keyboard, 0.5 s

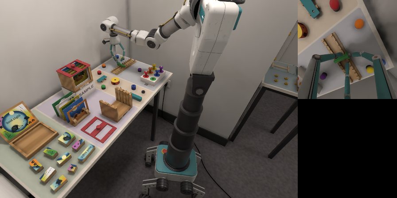R -216 742 1252, 9 99 -6, 7 5 100, 36, tips 0 -24 200, 21 12 199, -21 12 199. Base. Camera 1595, 3 68 74, 100 -4 0

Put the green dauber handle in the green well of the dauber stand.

> a1 f21
